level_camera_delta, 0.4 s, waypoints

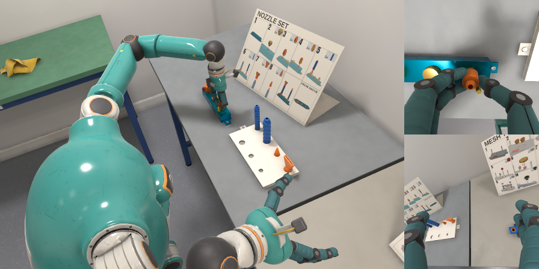R 112 556 299, 69 50 53, 34 42 -84, 126, tips 0 -75 146, 12 74 147, -12 74 147. L -44 821 935, 0 100 0, 34 0 -94, 12, tips 0 16 145, 12 -14 147, -12 -13 146. Base. Camera 885, -10 72 69, 99 14 0

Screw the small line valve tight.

R500500500 L501499499500569500488t500470483i500526488m500521489 B500500500
